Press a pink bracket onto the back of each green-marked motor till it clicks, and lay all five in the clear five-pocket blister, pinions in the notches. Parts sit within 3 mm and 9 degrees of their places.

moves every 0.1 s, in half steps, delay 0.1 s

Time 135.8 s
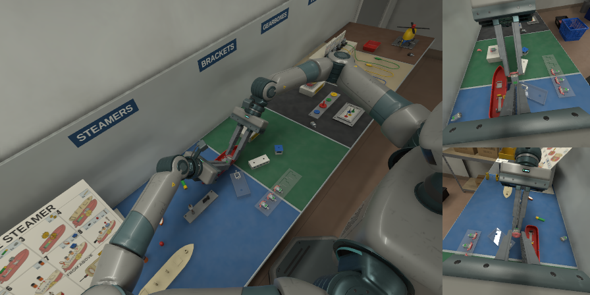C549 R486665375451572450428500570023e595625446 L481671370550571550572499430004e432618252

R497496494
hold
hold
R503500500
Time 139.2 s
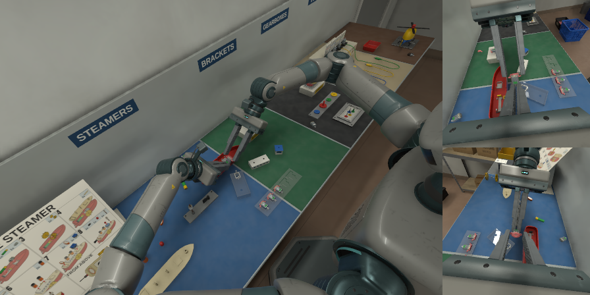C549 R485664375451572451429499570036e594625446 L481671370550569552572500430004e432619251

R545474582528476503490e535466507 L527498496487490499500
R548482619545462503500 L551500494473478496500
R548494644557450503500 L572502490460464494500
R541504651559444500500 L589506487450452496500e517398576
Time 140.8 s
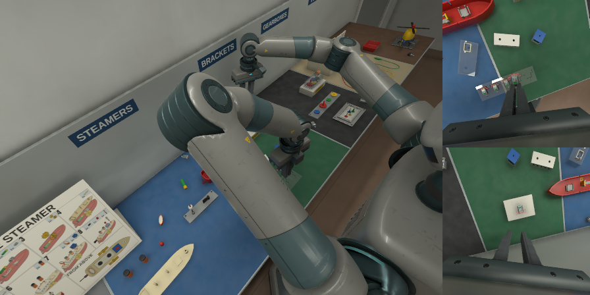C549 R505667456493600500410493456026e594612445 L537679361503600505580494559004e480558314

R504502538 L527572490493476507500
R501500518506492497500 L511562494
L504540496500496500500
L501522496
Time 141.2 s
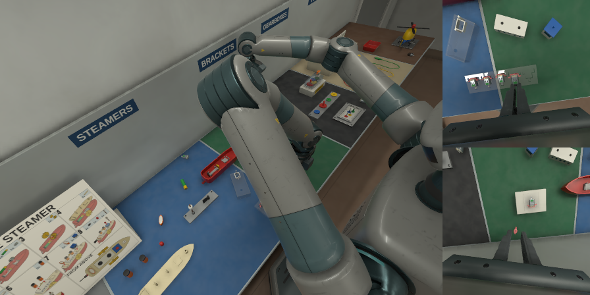C549 R506668463496600505415499448026e591611444 L542690360498600500571501571004e494559327

hold
L500502497
hold
hold
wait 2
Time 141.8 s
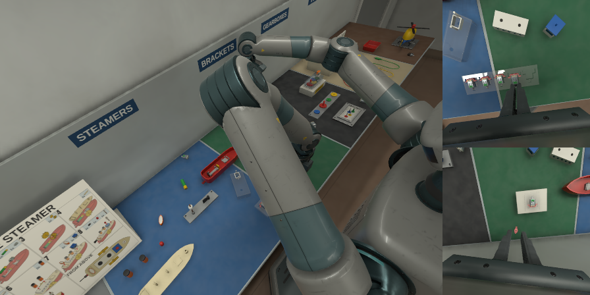C549 R506668463496600505415500448026e592611444 L542692359499600500571501571004e495561329

R497496494
L499498496
hold
hold
hold
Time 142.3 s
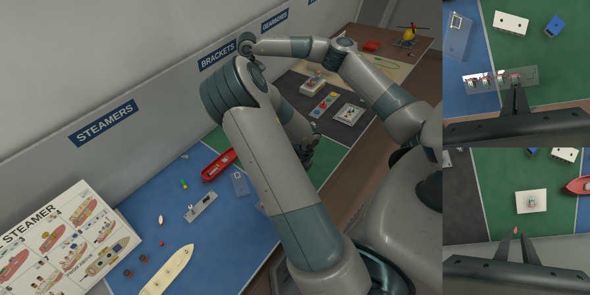C549 R506667463496600505415500448026e591611444 L542692359499600500571500571004e495561329

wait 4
L500506497497500494500
L500514497494500492500
L500520497492500489500
L501522499493500490500
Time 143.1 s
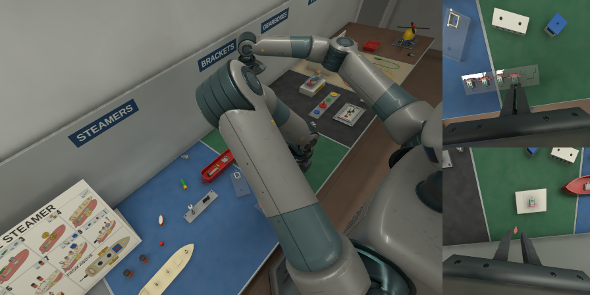C549 R506667463496600505415500448026e591611444 L542693359502600498571500571004e493562329

L501518499
L503514497497500497500
hold
L500502497500500500512
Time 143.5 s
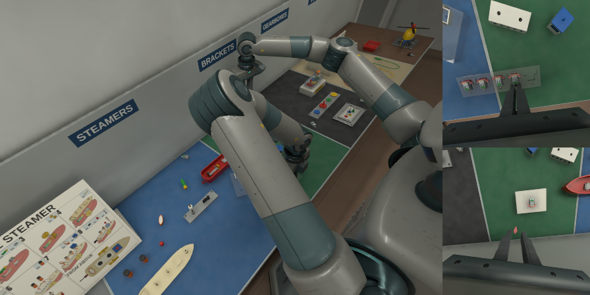C549 R506667463496600505415500448026e591611444 L542696359505600495571500571004e488567331

L500500497
hold
hold
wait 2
R499500501 L500482497
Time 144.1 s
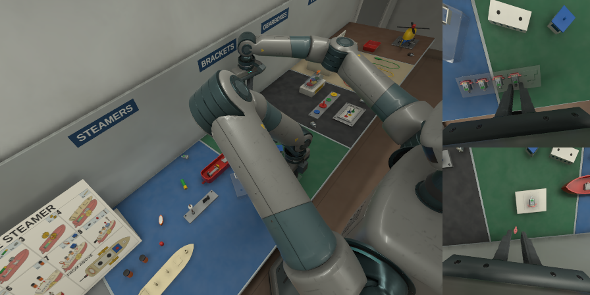C549 R506667463496600505415500448026e591611444 L542696359505600495571500571016e489568331

R496504507 L499462499500502500500
R492514517503500500500 L489428503501514501500
R487526524 L472404509503530503513
R484544527 L438396523504558504500
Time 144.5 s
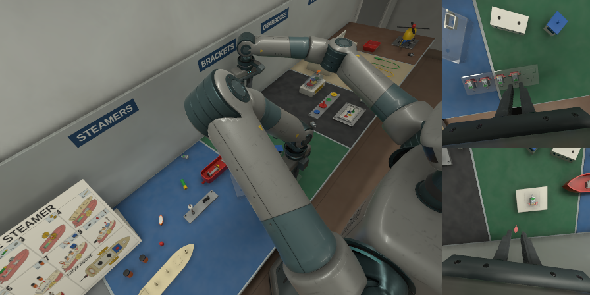C549 R505669465496600505415500448026e590611443 L541690360505600496573500568016e487566328

R486558525 L402406535506582506500
R489566517 L367434548504598507500e402538436
R493564510 L343464558504608510500e405556448
R497556503 L332484564501610513500e414564459
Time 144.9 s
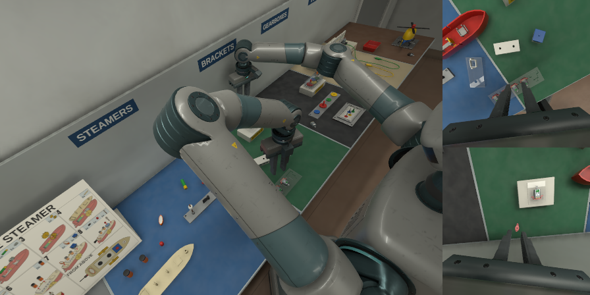C549 R503678469497600506415500448026e588616443 L526676366500600497595501531029e475565317

R501542501 L329496564500612514500e422570468
R501530499 L328498565499612516500e432570475
R503520497 L328500565496614516500e442566479
L325500565494614517500e453562485
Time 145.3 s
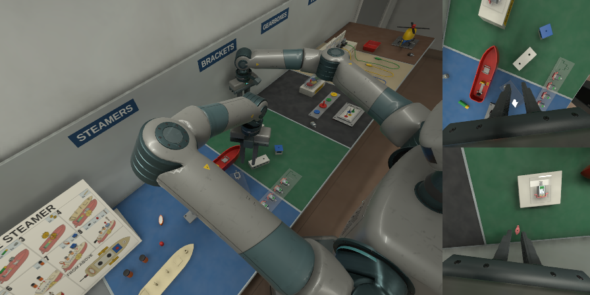C549 R503685470496600506415500448026e588620444 L498675377493600500595507470029e461576310

L325500565493612518500e462558490
L328500565492610517500e470556499
L330500565490610518500
L333502565487608518500
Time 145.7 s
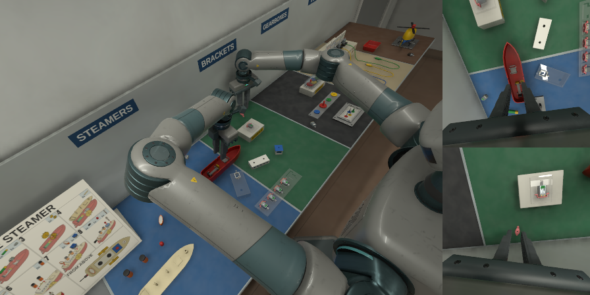C549 R503687469496600506415500448026e588621444 L471675388486599502559511420029e454585308

L336504562486606520500
L349512558486598520500
L366520553486588520500
L397538541489570517500
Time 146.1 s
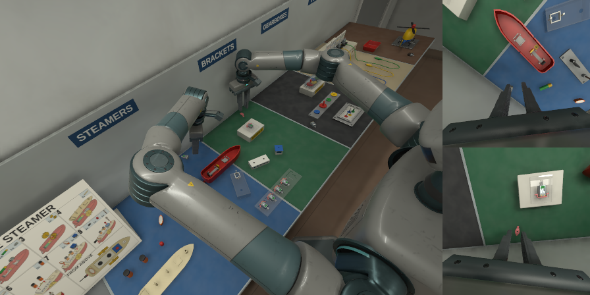C549 R503687469496600506415500448026e588621444 L445676397479598505505506400029e452593310

L428554530490552513500
L458556517494534508500
L480546509
L494528503
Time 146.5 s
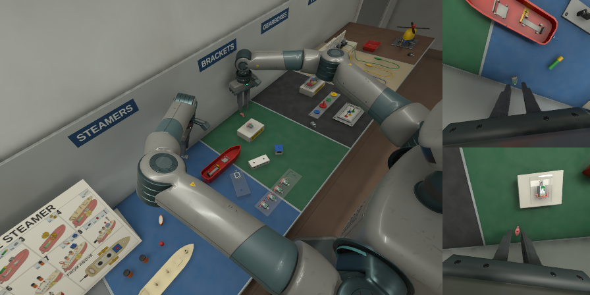C549 R503687469496600506415500448026e588621444 L433684402475597506477500403029e451602314

hold
L501504499501502501500
hold
hold
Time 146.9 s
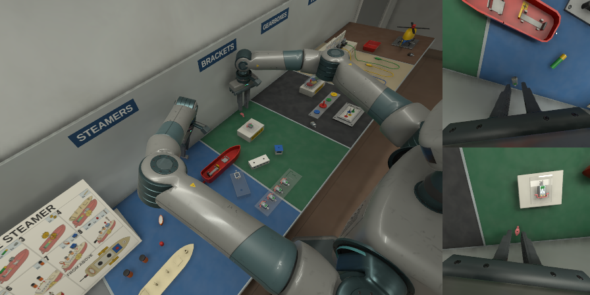C549 R503686469496600506415500448026e588621444 L433686403474596507475500403029e451604314

hold
R500498497
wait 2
R496512501500502500500 L496514501501500499500
R490530504 L493530504503500494500e500524511
R489548506 L492546506504500493500
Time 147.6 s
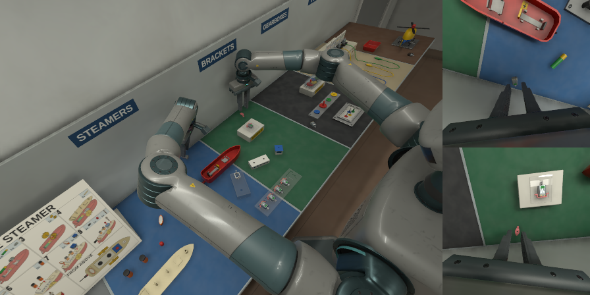C549 R502687469496600506415500448026e588621444 L433687403474596507474500403029e451604314

R490554504 L493552507
R496546501 L496544504503500497500
R499532499 L500534500
R501518499
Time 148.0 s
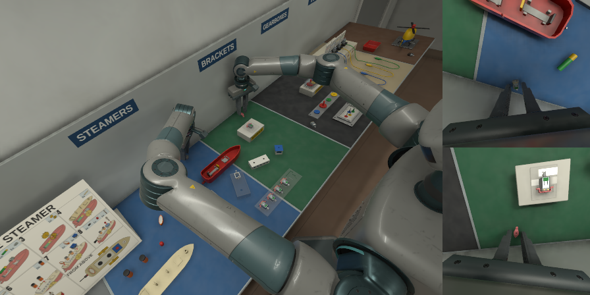C549 R500695470497600506414500449026e585625443 L432695404477597509474503403029e450609315

hold
hold
hold
R500498497500502500474 L501500499501500499470
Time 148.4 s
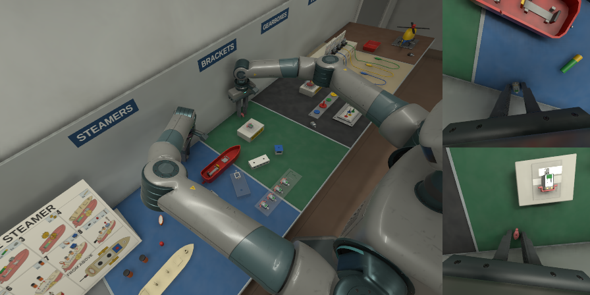C549 R501697470497600506414500449026e585627443 L432697404477597509474503403029e450610315

hold
hold
L500498497500500500500
hold
hold
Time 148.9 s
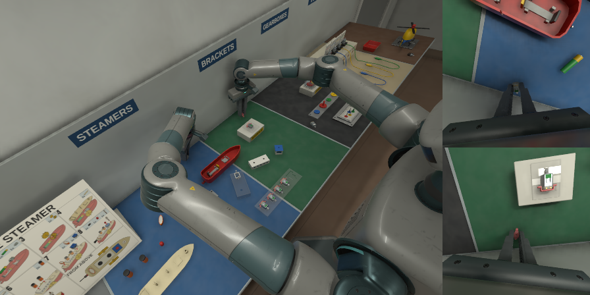C549 R500697470497600506414500449014e585627443 L432697404478597509474503403018e450610315

R508488497500498500500 L503490494
R517478497500494500500 L508482489
R533476496500478500500 L520478475
R547480496500464500500 L534480460500502500500
R552490496500454500500 L540488452500504500500
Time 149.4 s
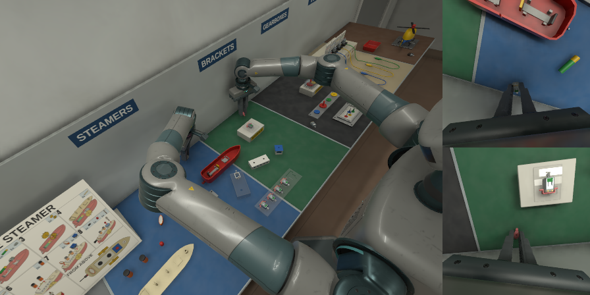C549 R502695470496600506416500446014e588626444 L433696403477597509474503403018e449609313

R551498494500454500500 L540496452
R542504494500462500500 L531506460
R534510494500470500500 L521512470
R523514497500482500500 L513514482
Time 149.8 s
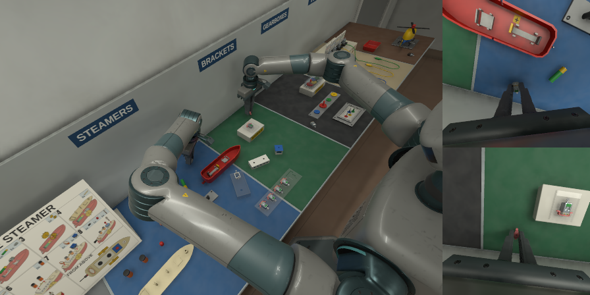C549 R510695470495600505431500427014e597625447 L438695396477597510473504404018e446605307

R511514497 L507512490
R506510497 L503508494
R503504497500498500512 L500504497500502500511
L500500497
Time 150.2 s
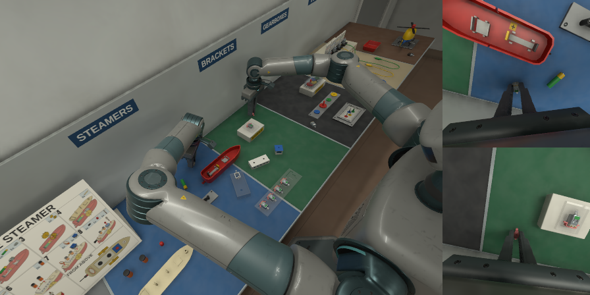C549 R513697470494600505437500422014e600627447 L440697394478597510473503404018e446606306

hold
hold
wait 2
R500482497 L501492499
R500468497500502500500 L501484499
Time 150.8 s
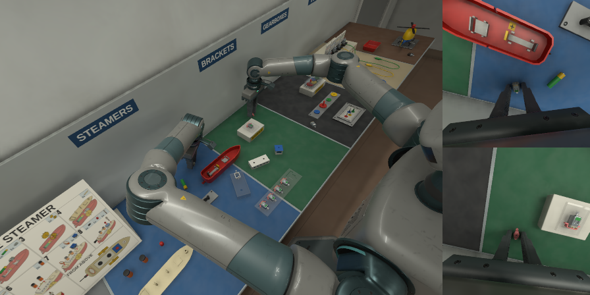C549 R513697470494600504438500422026e600627447 L440697394478597510472503404029e446606306

R500458497500512500500 L501470499
R500458497500526500500 L500458497
R501466499497552500500 L500454497499500493500
R501476499494578500500e482486496 L499458496494500486500
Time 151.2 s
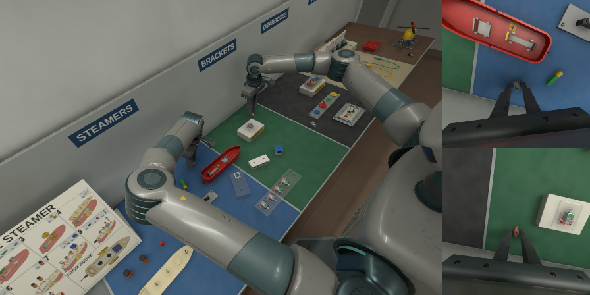C549 R513693470495600505434500425026e600625447 L440694394478597510472503404029e446604305

R501484499492598500500e483486494 L493464499490500476500
R501486496492608500518e482490496 L486472500487500473488e510516524
R503486497493612499500 L482480501487500473500
R503486494493614499500 L482488501490500476500
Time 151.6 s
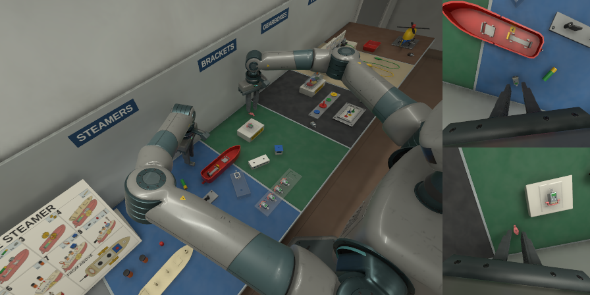C549 R513690470496600503407498464026e599622447 L439688394488599505472502404022e446604306

R504486496496612499500 L486494500494500483500
R503486494496608499500 L490496499497500489500
R501488496497594497500
R503488494497578497500 L499498499
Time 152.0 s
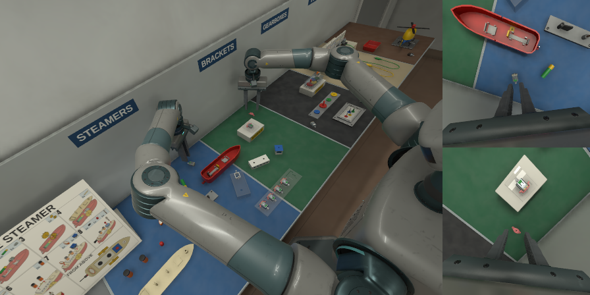C549 R514688469499600501403498525044e598621447 L436686394499600501472501404017e447607309

R501492496499556499500
R504494496499538499500
R503496497500522500500
hold
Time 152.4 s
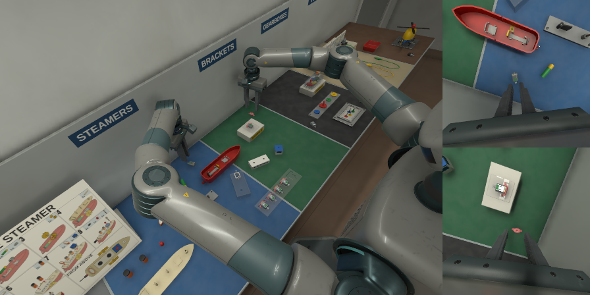C549 R514687469500600500419500559044e596621446 L436686394500600501472501404017e447607310

hold
hold
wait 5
R500508497 L497508500
R499518499 L494520500
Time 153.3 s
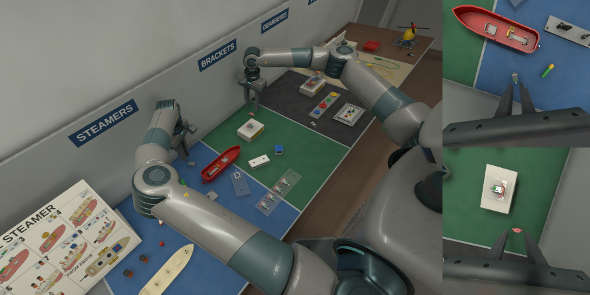C549 R514686469500600500422500562044e597620446 L436686394500600501472501404017e447607310

R499536501 L493538501499500499500
R497546503500498500500 L493550501
R499548501 L496546501
R500540500 L497538500
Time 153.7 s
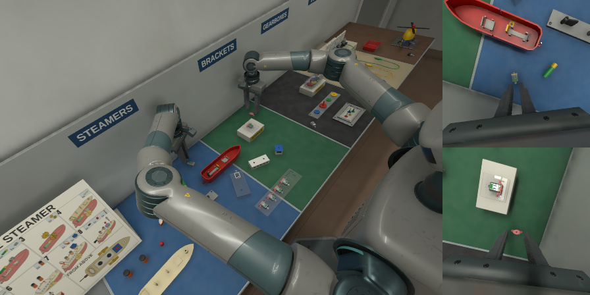C549 R513692469500600500422500562044e596623446 L435693395501600500472500404017e448611311

R500528497 L501522499
R501518496 L504514496
L504508496
R501502499
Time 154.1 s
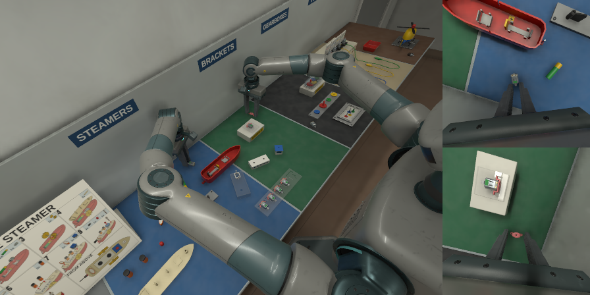C549 R513697469500600500421500562044e596626446 L435697395500600500472500404017e447614312

hold
hold
R500498497500500500460 L501498499500500500483
R500498497500500500460
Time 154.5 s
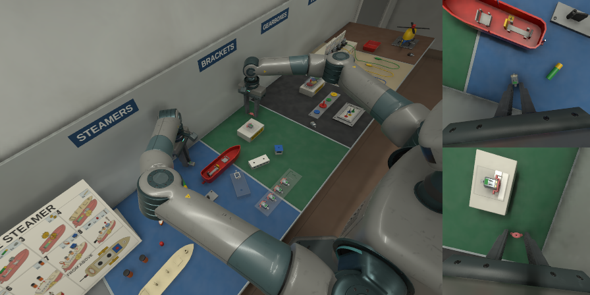C549 R513698469500600500421500562039e596626446 L435697395500600500472500404015e447614312

R500498497500500500476
hold
hold
hold
R501480499 L503482497
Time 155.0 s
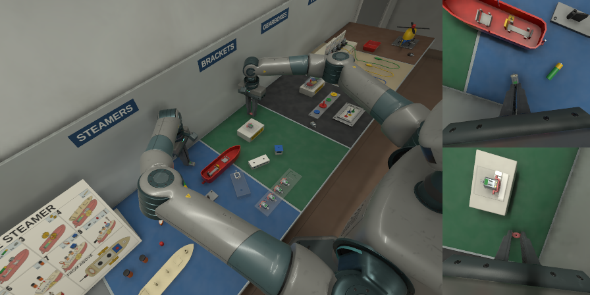C549 R513698469500600500421500562023e596626446 L435697395501600500472500404004e447614312

R501458496 L503462497500498500500
R499418484494502506500 L508432497503492497500
R499386465487502513500 L523410494508482492500
R493370428477504523500e538456507 L551396491517464480500e483450449
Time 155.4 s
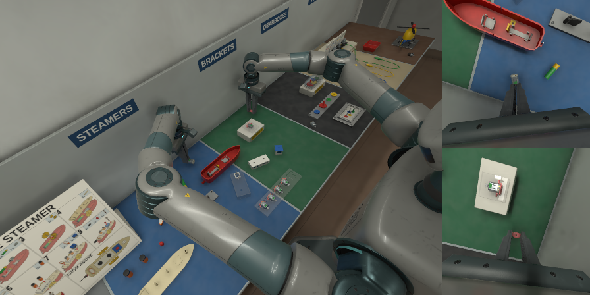C549 R513691468499600499422500562023e596624446 L435691395501600500474501403004e448612311

R490370388468506530500e559466508 L585396486525444466500
R487392349459508535500 L624416480528426452500
R486414325456508538500 L654440473528418441500
R487432312453506538500 L675462472525416432500e455514381
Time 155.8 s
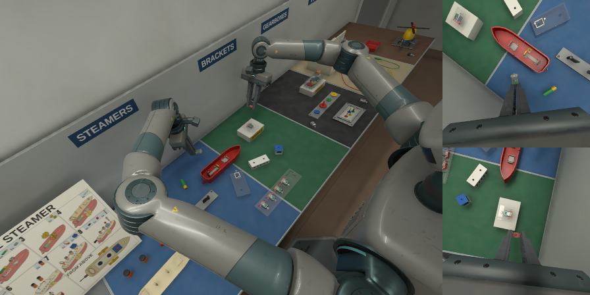C549 R511671451482597483424497565023e605618448 L449676393516597516506516401004e443604299

R486440308453506538500 L680474473523418426500e460526390
R483448311453506538500 L670480480517426426500e470530414
R480458319456506535500 L651484490511438429500
R474478344462504530500 L627488503507452442500
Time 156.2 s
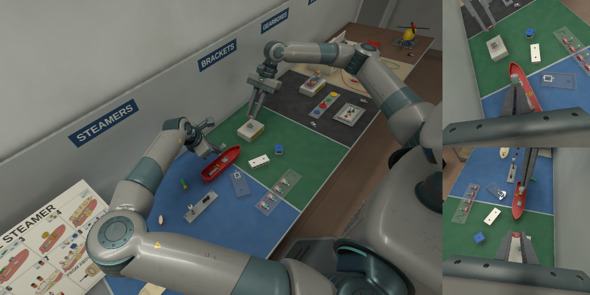C549 R509662421462584462427497568023e617622449 L476672390538584540554515417004e437605281

R469496373468504524500 L603492513504464453500
R469512412479502516500 L576496517503478469500
R473518445 L554498514
R483514472493500504500 L533498510
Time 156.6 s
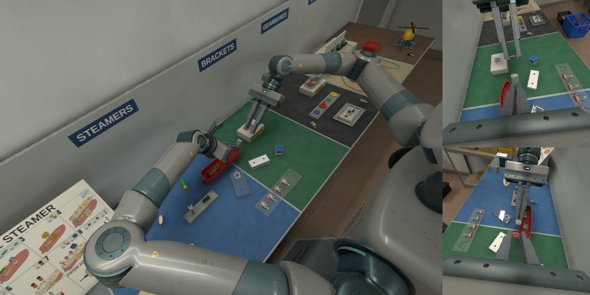C549 R504662402451572451429500570023e619629450 L492671392548572550571501430004e435609277

L517498503500498497500
R499502493499500501500
hold
hold
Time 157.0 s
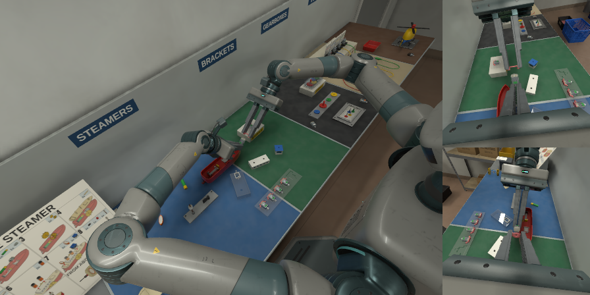C549 R502663400450570449429500570023e618631450 L495671393549571551572500430004e435609279

hold
hold
hold
R501498501
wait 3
